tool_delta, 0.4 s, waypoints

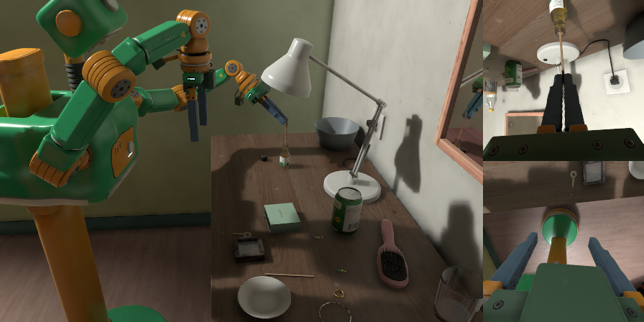R -99 356 807, 0 100 0, -12 0 -99, 80. L 133 472 1131, 69 62 -39, 50 -1 87, 3. Camera 640, 0 48 88, 100 0 0

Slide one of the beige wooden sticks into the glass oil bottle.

R500500500500500500500 L526499523500503500498
